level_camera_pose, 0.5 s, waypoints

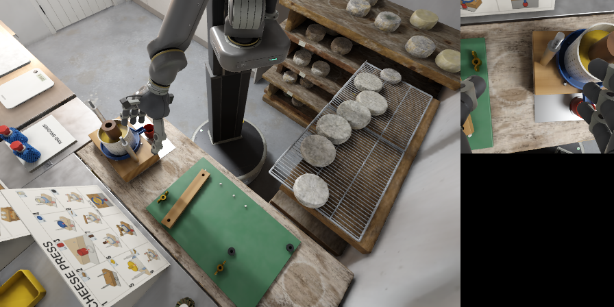R -257 638 422, -41 87 -29, -63 -4 77, 119, tips 0 -75 177, 30 67 178, 0 67 178, -30 66 178. Base. Camera 856, 4 88 48, 100 -5 0
R436660355459587471437496577119t500500500i500500500m500500500r500500500 B500500500

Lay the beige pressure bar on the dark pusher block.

R455674338484597483424499564082t500517499i500477500m500477500r500477500
